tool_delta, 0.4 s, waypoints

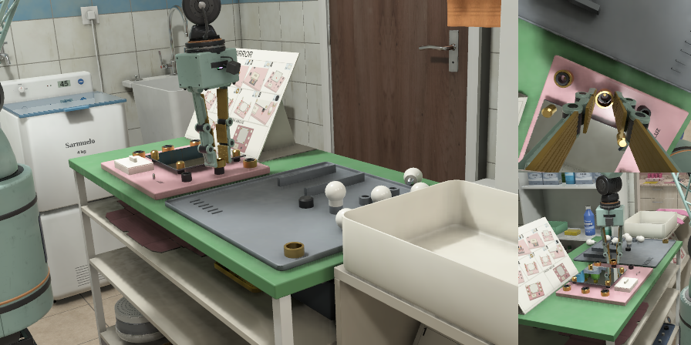R -122 365 1456, 2 100 -2, -67 0 -74, 32. Base. Camera 430, -2 27 96, 100 7 0

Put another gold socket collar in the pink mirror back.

R500500507500500500490 B500500500
